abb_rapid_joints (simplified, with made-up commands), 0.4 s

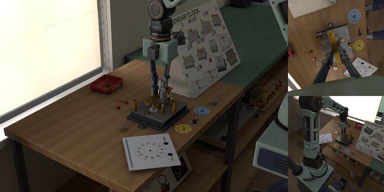R joints -19 22 -16 110 8 49 88, 477 43 91, 1 1 -100, -100 0 -1, 21. Torso joints 276. Base. Camera -144 1004 671, 51 -72 -46, -82 -58 0
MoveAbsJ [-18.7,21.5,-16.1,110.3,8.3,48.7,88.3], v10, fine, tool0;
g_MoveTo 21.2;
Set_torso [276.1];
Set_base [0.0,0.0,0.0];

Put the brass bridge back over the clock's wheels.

MoveAbsJ [-18.5,22.3,-15.9,111.1,8.6,47.1,87.9], v30, fine, tool0;
g_MoveTo 0.0;
Set_base [0.1,-0.1,0.0];
